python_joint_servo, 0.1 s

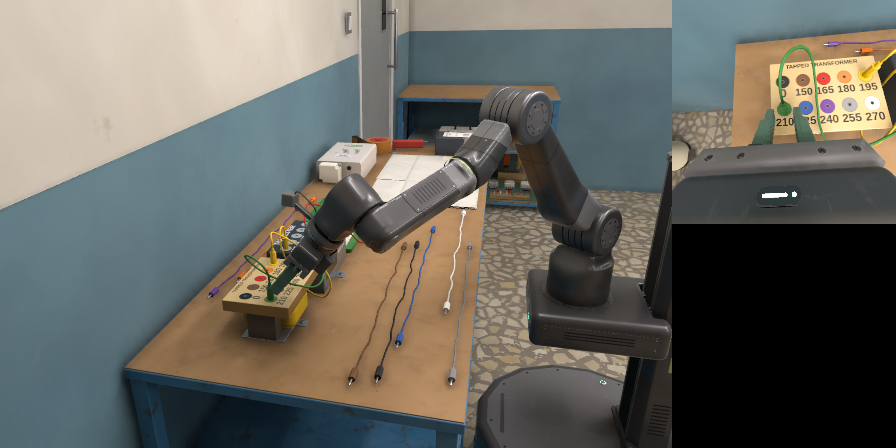R joints -51 52 54 -38 53 68, 651 479 132, 64 1 -77, 1 -100 0, 26. Torso joints 252. Base. Camera 288 1344 628, 26 -89 -38, -96 -27 -3
arm.servo_j([-0.895, 0.899, 0.937, -0.666, 0.932, 1.191])
arm.gripper.move(0.026)
torso.move(0.252)
base.move(0.000, 0.000, 0.000)

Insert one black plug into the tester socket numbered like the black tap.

arm.servo_j([-0.924, 0.815, 0.997, -0.655, 0.973, 1.189])
arm.gripper.move(0.023)
